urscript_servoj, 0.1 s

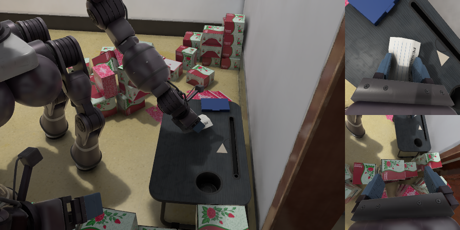R joints 57 32 -23 89 -105 73 -113, 626 -69 483, -19 72 -66, 72 56 40, 94. L joints 33 19 5 67 -29 -50 -78, 473 464 251, 16 57 -81, 96 -27 0, 50. Torso joints 19. Camera 959 -142 950, -54 54 -65, 71 70 -1
servoj([1.0000, 0.5667, -0.4006, 1.5479, -1.8268, 1.2730, -1.9687]) # right
rq_move(0) # right
servoj([0.5714, 0.3249, 0.0884, 1.1615, -0.5003, -0.8721, -1.3647]) # left
rq_move(120) # left
set_torso([0.019])

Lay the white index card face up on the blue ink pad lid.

servoj([0.5571, 0.3263, 0.0882, 1.1977, -0.4886, -0.8923, -1.3788]) # left
rq_move(121) # left
